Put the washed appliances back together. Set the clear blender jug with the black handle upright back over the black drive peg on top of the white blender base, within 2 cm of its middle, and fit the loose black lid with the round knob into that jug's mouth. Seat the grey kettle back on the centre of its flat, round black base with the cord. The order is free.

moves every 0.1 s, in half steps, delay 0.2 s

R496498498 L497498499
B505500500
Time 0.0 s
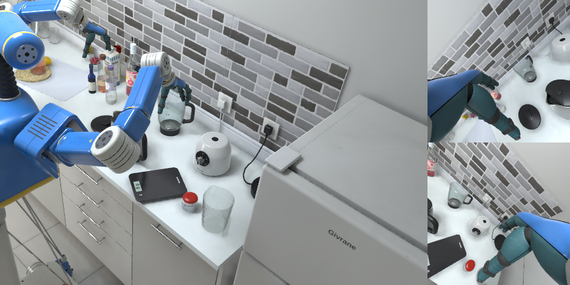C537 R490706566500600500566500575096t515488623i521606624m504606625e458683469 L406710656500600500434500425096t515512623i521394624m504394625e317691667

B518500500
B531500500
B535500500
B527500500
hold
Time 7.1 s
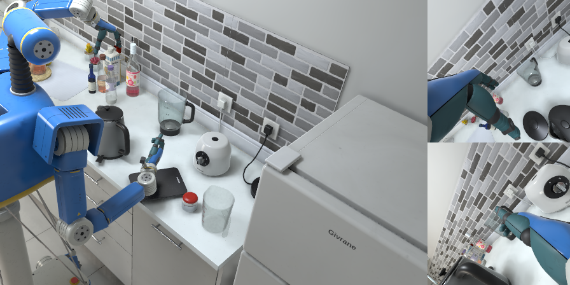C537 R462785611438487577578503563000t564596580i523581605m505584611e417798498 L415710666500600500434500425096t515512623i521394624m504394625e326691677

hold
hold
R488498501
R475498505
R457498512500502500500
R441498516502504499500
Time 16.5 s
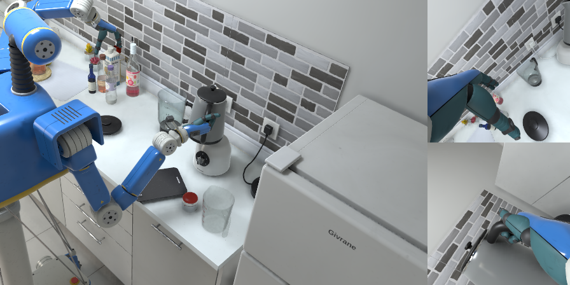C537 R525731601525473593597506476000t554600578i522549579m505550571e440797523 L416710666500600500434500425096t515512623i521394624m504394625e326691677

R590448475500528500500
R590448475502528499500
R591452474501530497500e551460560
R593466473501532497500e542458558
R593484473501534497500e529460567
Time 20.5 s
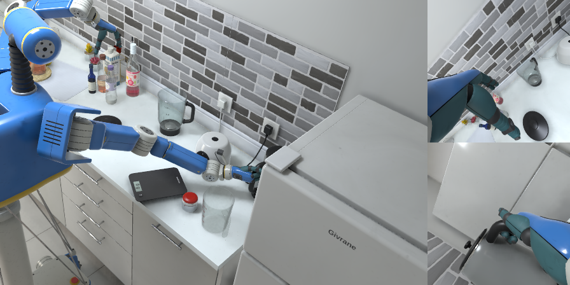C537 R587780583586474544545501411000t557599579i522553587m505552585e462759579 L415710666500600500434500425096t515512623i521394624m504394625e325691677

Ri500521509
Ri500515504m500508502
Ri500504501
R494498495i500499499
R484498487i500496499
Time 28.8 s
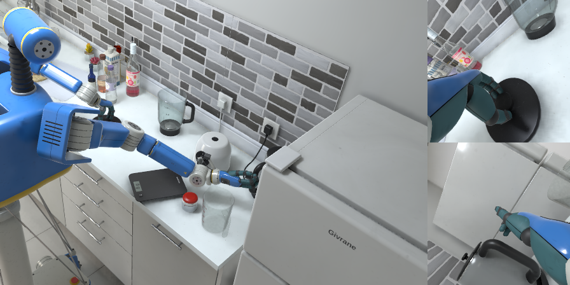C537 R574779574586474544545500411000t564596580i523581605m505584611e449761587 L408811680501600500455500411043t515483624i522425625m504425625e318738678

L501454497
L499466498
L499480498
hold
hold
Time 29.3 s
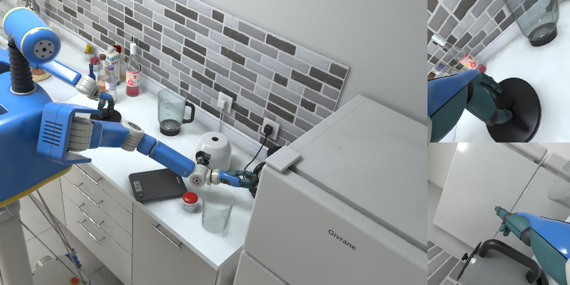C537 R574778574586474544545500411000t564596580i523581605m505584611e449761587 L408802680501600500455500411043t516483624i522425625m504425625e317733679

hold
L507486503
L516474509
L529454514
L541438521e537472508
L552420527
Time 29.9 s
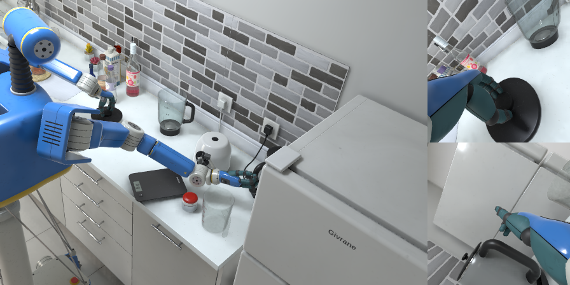C537 R574778574586474544545500411000t564596580i523581605m505584611e449761587 L409799681501600500455500411043t516483624i522425625m504425625e318732679

L556414529501500502500
L557412531
L557412531
L556412529
R498496497 L559412530e559462501
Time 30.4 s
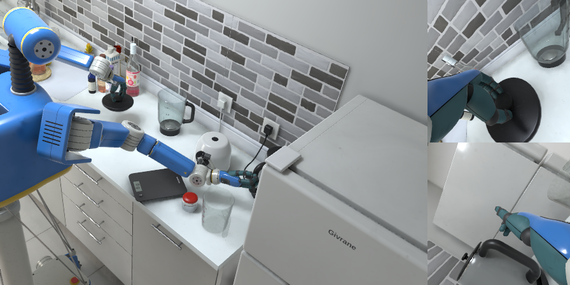C537 R574779574586474544545500411000t564596580i523581605m505584611e449761587 L424778690500600500455500411043t516483624i522425625m504425625e331722681

L567418527
L574426520
L586438509
L596450502
L601468492
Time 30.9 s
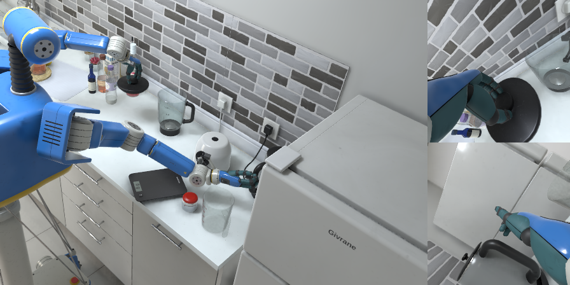C537 R574778574586474544545500411000t564596580i523581605m505584611e448761587 L440759697500600500455499411043t516483624i522425625m504425625e344715680

L602486483
L601502475
L598512470
L591516467e598500438
L577518471
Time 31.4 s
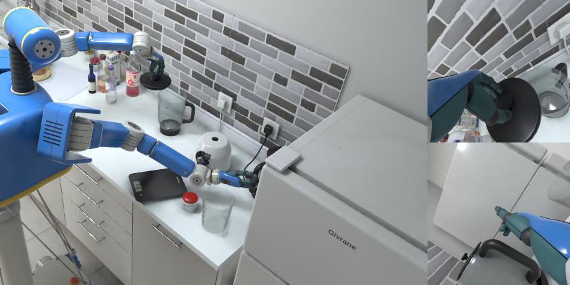C537 R574779574586474543545501411000t564596580i523581605m505584611e448761587 L466753695499600499455499411043t516483624i522425625m504425625e371713672

L557512478502500499500
L534508486
L513500494
L499498498
hold
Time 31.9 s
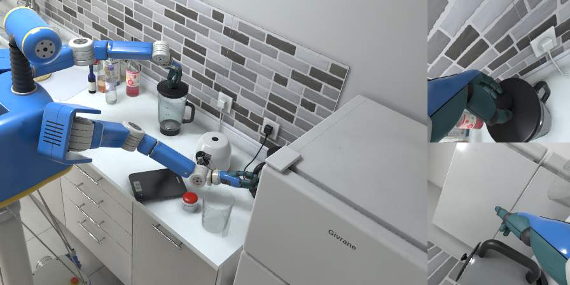C537 R575779573586474543545501411000t564596580i523581605m505584611e448761587 L485757688499600500455499411043t516483624i522425625m504425625e390714658

hold
hold
hold
hold
L494498499
hold
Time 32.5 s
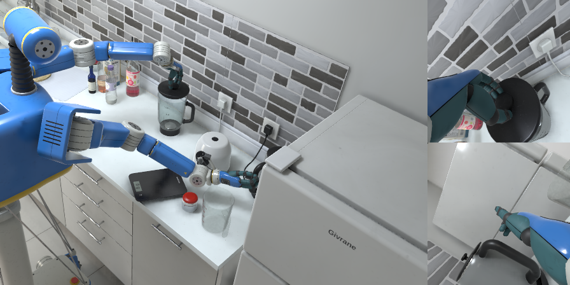C537 R574779574586474543545501411000t564596580i523581605m505584611e448761587 L486757688499600500455500411043t516483624i522425625m504425625e390714657

hold
hold
L492506498
L489516498499498498500
L490520500t503458485i497528492m501515496
L493518500
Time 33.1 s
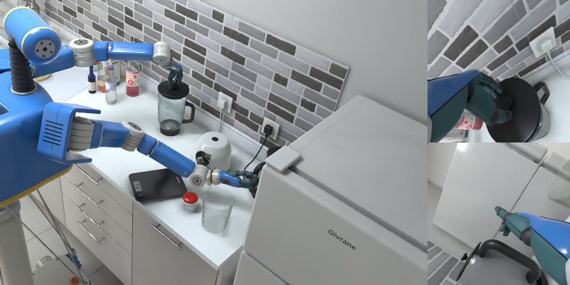C537 R574779574586474543545501411000t564596580i523581605m505584611e448761587 L485758688499600500455500411043t516483624i522425625m504425625e390714658

L494518499
L496518498
L496516498
L496514498
L494514499498500501500
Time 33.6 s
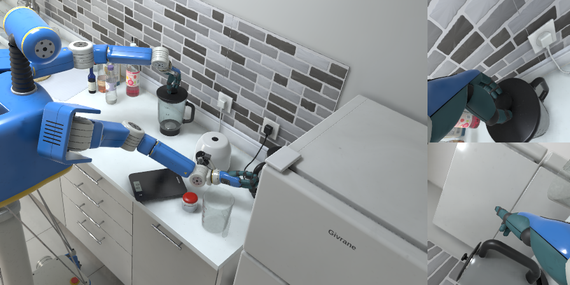C537 R574779574586474543545501411000t564596580i523581605m505584611e448761587 L485764688500600500456500410043t516483624i520424625m504425625e389718659

hold
hold
hold
hold
L493504500t502459486i500528492
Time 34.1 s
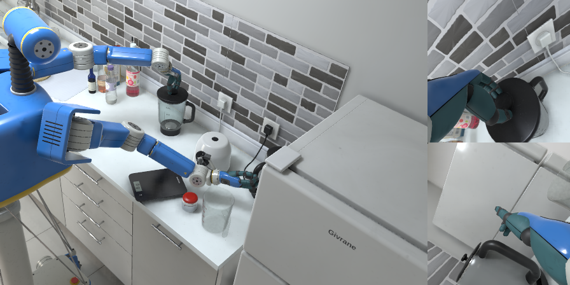C537 R574779573586474543545501411000t564596580i523581605m505584611e449761587 L485765688500600500456500410043t516482624i520424625m504425625e389718658

L493496500
L494494502
L494490502
hold
L492490498t501459485m502515495
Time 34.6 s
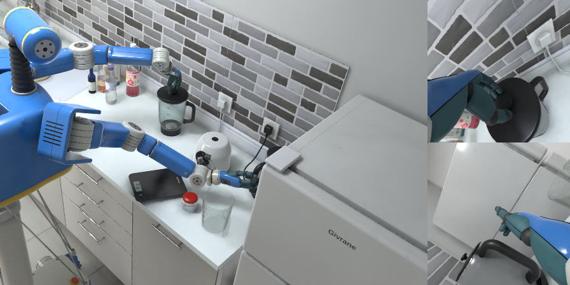C537 R575779574586474543545501411000t564596580i523581605m505584611e449761587 L485764688500600499456499410043t516483624i521424625m504425625e389718658

hold
hold
hold
hold
L494500499
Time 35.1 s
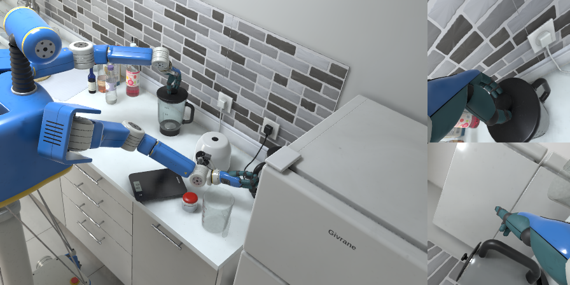C537 R575779574586474544545501411000t564596580i523581605m505584611e448761587 L485764688499600499456499410044t514483624i521424625m505424625e389718659

L494506499500502500500
L496506501500514500500
L496506501500528500500
L497506502500548500500
L496504501500562500500e470510527
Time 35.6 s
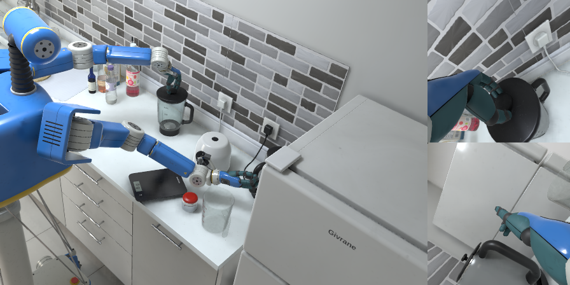C537 R574778573586473543545501411000t564596580i523581605m505584611e448761587 L484764688500600500447499415044t515483624i521424625m505424625e387719660

L494504499500570500500
L496504498500572500500
L496504498498572501500
L497504499500570500500
L497504499500556500500
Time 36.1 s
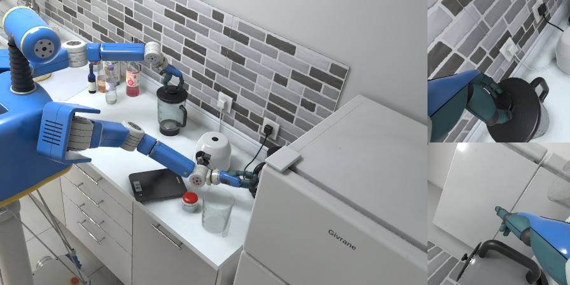C537 R574778573586473543545501411000t564596580i523581605m505584611e449761587 L484764688499600500409499459043t516483624i521424625m505425625e380721666

L497504499500542500500
L496502498500524500500
L496502498500510500500
hold
hold
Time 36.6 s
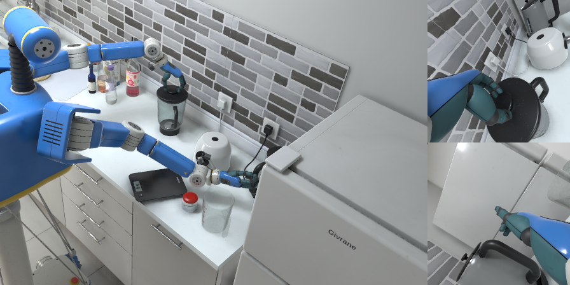C537 R574779574586474543545501411000t564596580i523581605m505584611e449761587 L485765688499600500401499489043t516483624i521424625m505424625e381723665

L496504498t501468491i499521495m500511497
Lt500489498i500507499m500504499
Lt500501500i500499500m500499500
Lt500503500i500497500m500497500
Lt500505500i500496500m501496500
Lt500512500i500489500m500489500
L494498499t500509500i500489500m499489500
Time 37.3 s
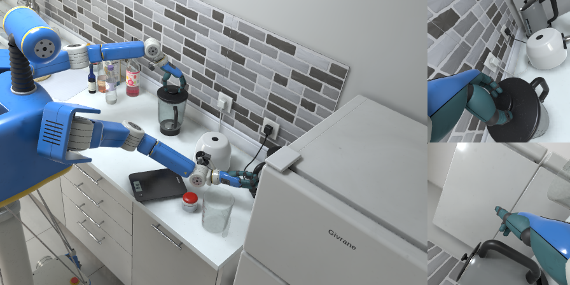C537 R574779573586474543545501411000t564596580i523581605m505584611e449761587 L485765688499600500401499489048t516484624i521422625m505422625e382723665

Lt500505500m499495500
L496494498i500499500m499501500
L496486498t500499500i500504500
L496474498t500499500
L496458498t500499500
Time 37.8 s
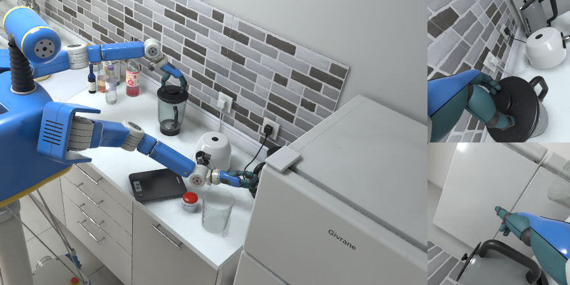C537 R574779574586474543545501411000t564596580i523581605m505584611e449761587 L484765688499600500401499489067t515493624i521411626m504413625e381723665

L496450498
L496452498
L496466498
L497480499
hold
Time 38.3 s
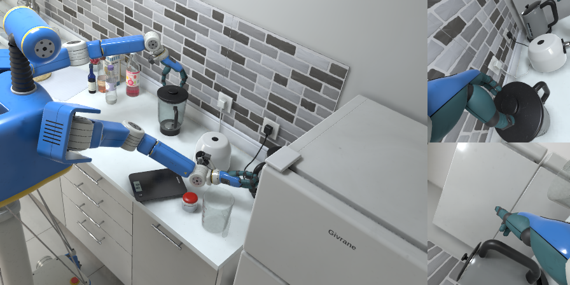C537 R574778574586474543545501411000t564596580i523581605m505584611e449761587 L484755688499600500401499489064t515493624i521414626m504414626e382718665

hold
hold
Re497512495
Re488532486 Le503494498
Re484544477
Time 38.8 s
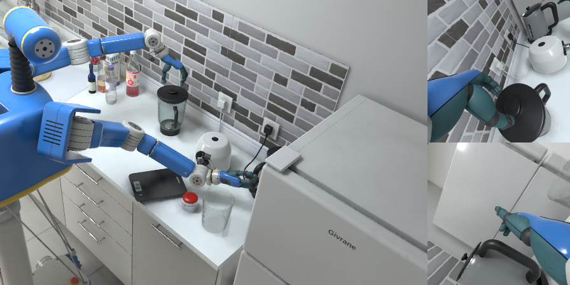C537 R574778574586474543545501411000t564596580i523581605m505584611e448762586 L485754688499600500401499489064t515493624i521414626m504414625e382718664

Re486542473
Re488538472
Re490536471
Re492534471
Re495530472 L496498498
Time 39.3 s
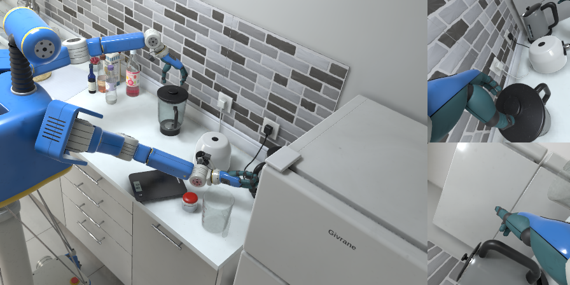C537 R574779574586474544545501411000t564596580i523581605m505584611e443773580 L484754688499600500401499489064t515493624i521414626m504414625e382717665

Re498526472
Re500524471
Re500522471
Re502522472
Re502520472
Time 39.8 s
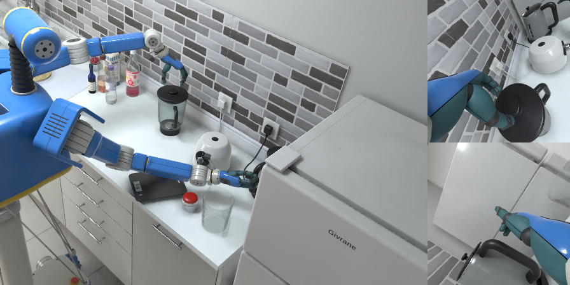C537 R574779574586474544545500411000t564596580i523581605m505584611e442780572 L484754688499600500401499489064t515493624i521414626m504414626e382717665

Re504520471
Re505518468
Re506518467
Re508516466
Re510516464
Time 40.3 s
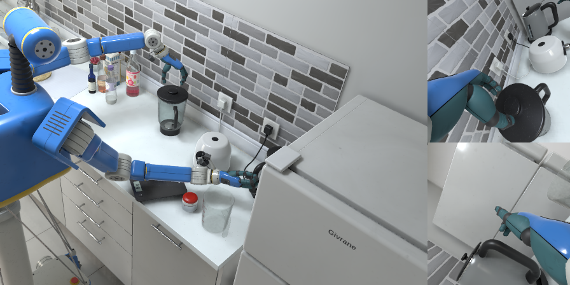C537 R574779574586474544545500411000t564596580i523581605m505584611e442785565 L484754688499600500401499489064t515493624i521414626m504414626e382717665

Re510516462
R497496499e512516458
Re515514454
R497494499e516512453 L494496499
R488490503502498499500e501510473 L483494497500496500500
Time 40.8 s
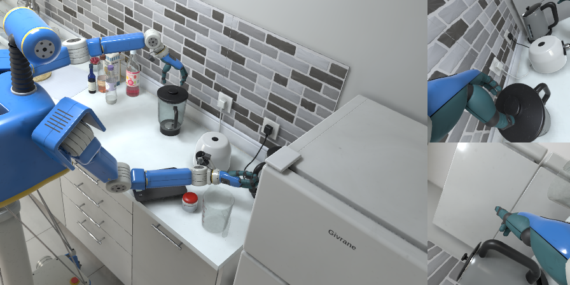C537 R574778574586474543545500411000t564596580i523581605m505584611e443789557 L484754688499600500401499489064t515493624i521414626m504414625e382717665

R475480510502496499500e483508500 L466494496500494500500
R456464520500494500500e461510514 L437492497500488500500
R437450528500492500500e449514513 L410492496499482498500
R424440535500490500500e442514508 L391488492499478498500
R421438537500490500500e445512501 L384486490500478500500
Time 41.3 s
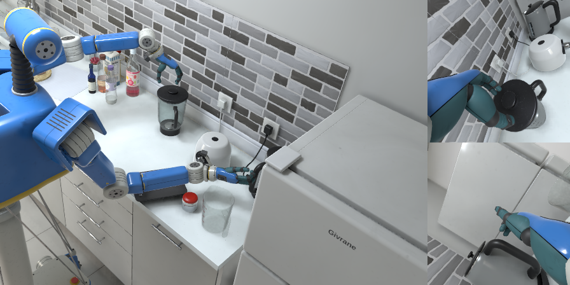C537 R567773578584474547549501413000t564596580i523581605m505584611e437793553 L474753687499600501402499481064t515493624i521414626m504414625e368718673

R423438536500490500500e452512494 L384486487498478501500
R426440533501490502500e460514484 L387486487498476501500
R427440535501490502500e472514473 L389486486498476501500
R425440536500488500500e486516461 L387486487498476501500
R425444536500488500500e499514452 L387488487498476501500
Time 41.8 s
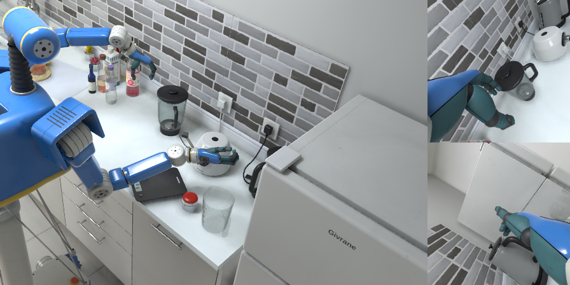C537 R549759587581475553556502417000t564596580i523581605m505584611e425796552 L447751685500600500407500462064t515493624i521414626m504414625e345716680

R424450542500486500500e511512449 L386486488500476500500
R426460551501484502500e521508449 L384486487500476500500
R427472557501482502500e531504453 L387486487498476501500
R432488563501480502500e541500453 L388486489499476503500
R436506570501476502500e549496455 L390486488499476503500
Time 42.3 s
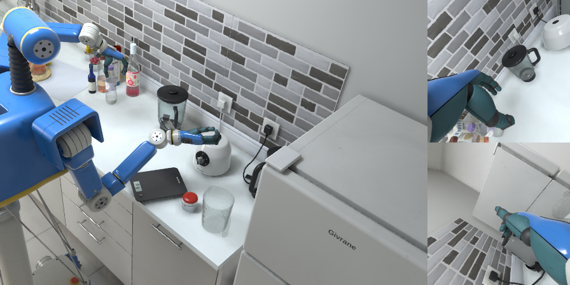C537 R528747599574475563565503424000t564596580i523581605m505584611e425799540 L417748682501600500418501443063t515493624i521414626m504414625e316711679

R446522573499474503500e557492459 L396486489498478501500
R455534572499474503500e549490472 L406488489500480500500
R462546572499474503500e525494490 L428490491500484500500
R466552571501476504500e505498504 L454492493498490501500
R469556572501476504500e502498511 L478496496498494501500
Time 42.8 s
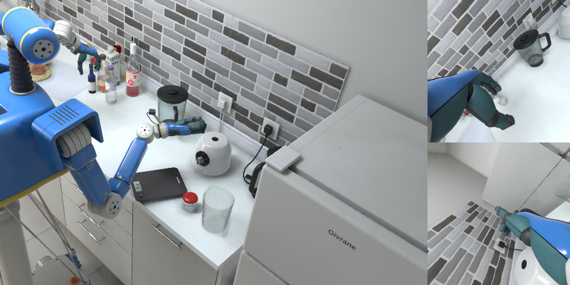C537 R513752619559476577580505440000t564596580i523581605m505584611e436798530 L389746680501600500431501427063t515493624i521414626m504414626e290701667

R470556576499474503500e514494510
R470556574501474502500e515494511
R469556572502474503500e521492517
R468556570501476504500e521490520
R469552572499476503500
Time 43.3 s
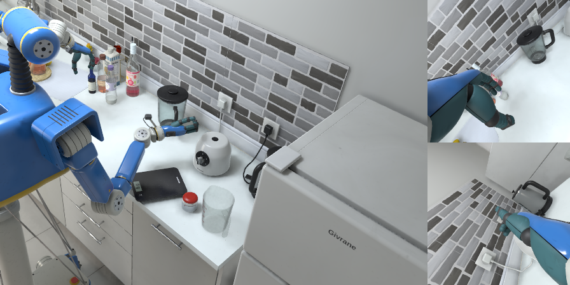C537 R504767640542477588591508459000t564596580i523581605m505584611e439797532 L385745680500600500434500425063t515493624i521414626m504414625e284697662

R470552569499476503500
R472548565499478503500
R479536548499482503500
R485524532499488503500
R493510512500494500500 L499496496
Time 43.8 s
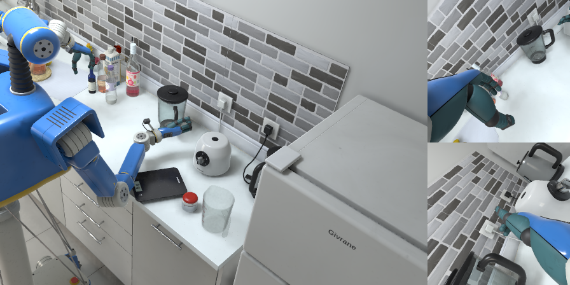C537 R495782660522478595597510480000t564596580i523581605m505584611e443794540 L385745680500600500434500425063t515493624i521414626m504414625e284697662

R497502502500498500500
hold
hold
hold
hold
R502496496
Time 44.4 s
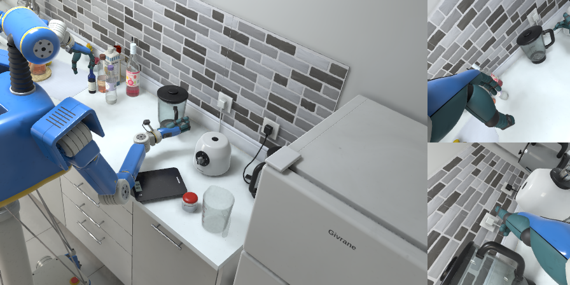C537 R494784662520478596598511482000t564596580i523581605m505584611e443794541 L385745680500600500434500425063t515493624i521414626m504414625e284697662

R504496495 L502496496
L504496495
hold
hold
hold
R496498508e515492511
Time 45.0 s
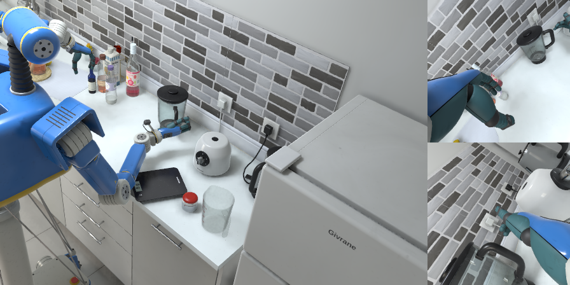C537 R494784662520478596598511482000t564596580i523581605m505584611e443794541 L386745680500600500434500425063t515493624i521414626m504414626e285697662

R491498523e525484522
R488498535e518484536
R487498541e512482543
R487498538500502500500e515480540
R489496530e511482534
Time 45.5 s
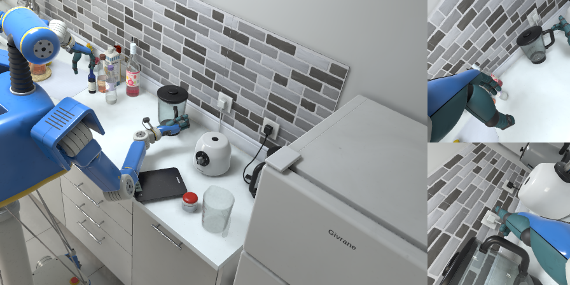C537 R492784667520478595598511482000t564596580i523581605m505584611e446792545 L386745680500600500434500425063t515493624i521414626m504414625e285697662

R491498523
R492496517
R495496511
hold
hold
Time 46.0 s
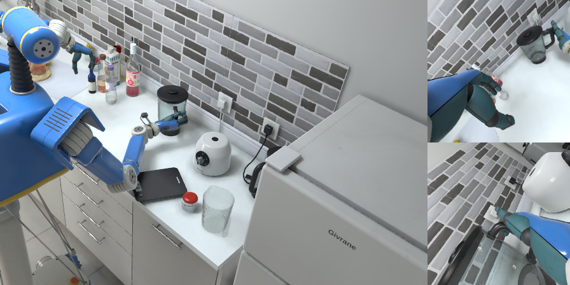C537 R490784675521478595598511481000t564596580i523581605m505584611e447788554 L386745680500600500434500425063t515493624i521414626m504414625e285697662

Ri499487493m500485492
hold
Ri500487493m500486492
Ri500489491m500488490
Ri500491491m500490490
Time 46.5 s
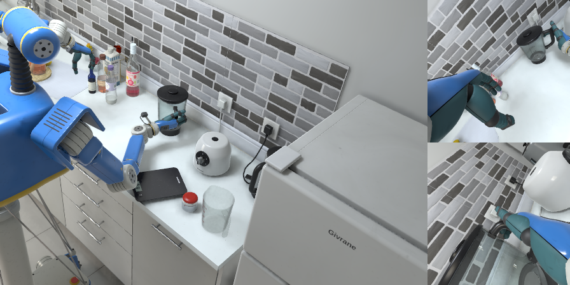C537 R490784675521478595598511481000t564596580i522568598m505570603e447788554 L386745680500600500434500425063t515493624i521414626m504414625e285697662

Ri500492490m500491489
Ri500494490m500493489
Ri500494490m500493489
Ri500494490m500493488
Ri500494489m500493488
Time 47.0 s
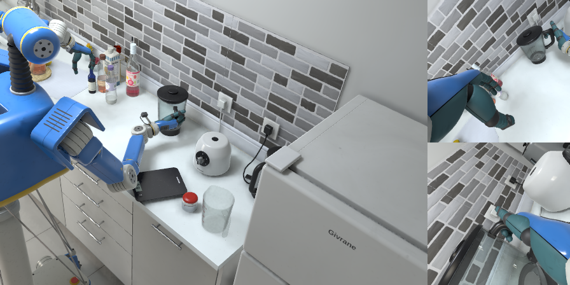C537 R490784675521478595598511481000t564596580i522557585m505557588e447788554 L386745680500600500434500425063t515493624i521414626m504414625e285697662

Ri500497495m500497495
Ri500500499m500500499
Ri500500498m500500498
R499496496500500500500t499500500
Rm500499497
Rt498501500i500500497m500500497
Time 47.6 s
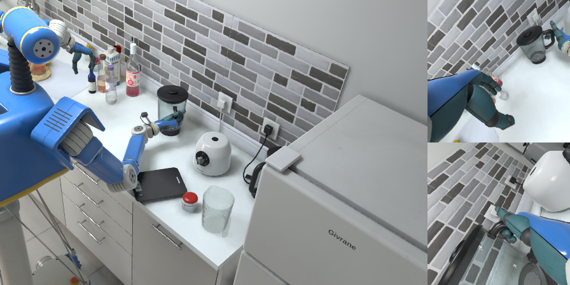C537 R490784675520478595598511481000t564596580i522551575m505551576e447788554 L386745680500600500434500425063t515493624i521414626m504414625e285697662

Rt497502499i500499497m500500497
Rt496502499
Rt498501499m500500498
Rt498501499m500500498
R501488497503500501500t497501499
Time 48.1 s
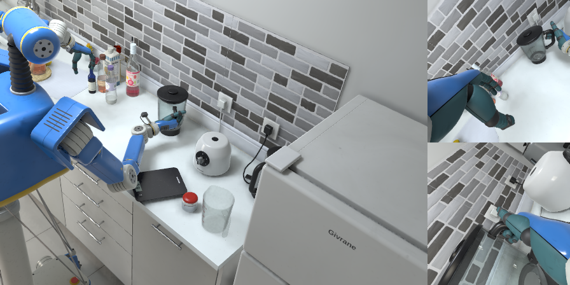C537 R490784675520478595598510481000t560598579i522549572m505551572e447788554 L386745680500600500434500425063t515493624i521414626m504414625e285697662

R502478496508500502500t496501499i500500499
R505464497515500504500t496501499m500500499
R505454497518500505500
R505446497521500505500i500500499
R505444497521498505500t501500501
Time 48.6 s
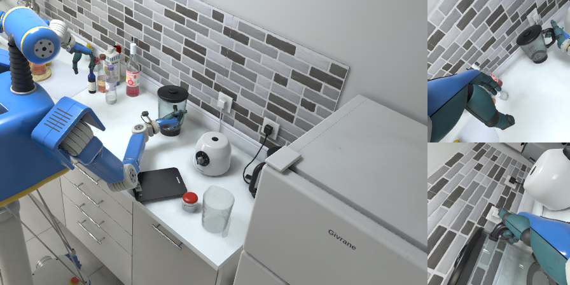C537 R491779675521471593597515482000t555600578i522548572m505551570e448788555 L386745680500600499434500425063t515493624i521414626m504414626e285697662

R502450499518498505500t503499501
R501466497514500503500t504499501
R501478497t503498501
R499486496506500501500t503499501
R499492496504500502500t503499500
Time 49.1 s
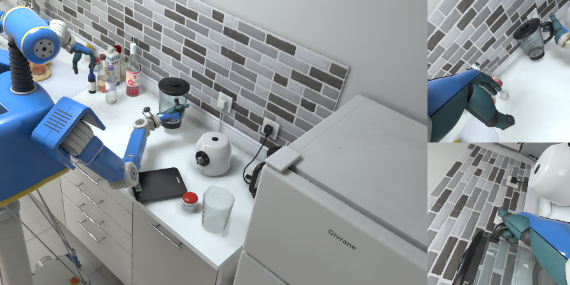C537 R492770676522460589597519485000t558599579i522548571m505551570e448787557 L386745680500600500434500425063t515493624i521414626m504414625e285697662

hold
R498490494t502499500e507496503
R505482487e520494494
R515474475e523494484
R529458461e524498471
